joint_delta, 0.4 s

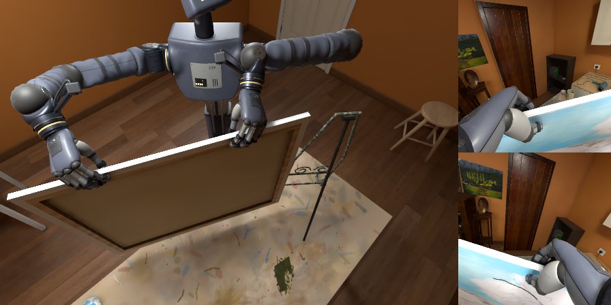R joints 109 43 -78 70 -75 64 -160, 665 -182 733, 5 46 -89, 94 27 20, 11, tips 16 31 124, 21 57 125, 4 58 125, -12 58 121, -27 59 109. L joints -45 133 78 115 76 -71 107, 546 127 728, 36 -43 -83, -89 -42 -17, 10, tips 14 -32 124, 18 -57 125, 4 -57 125, -12 -57 122, -29 -58 110. Torso joints 889. Camera 928 151 1237, -56 -5 -83, -5 100 -3

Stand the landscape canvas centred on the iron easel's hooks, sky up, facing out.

R496509493516495487517489t506535484i499489496m501496498r500497499l500492497 L495502498513482491530490t506464483i502518492m500509495r500504498l504507498 T528
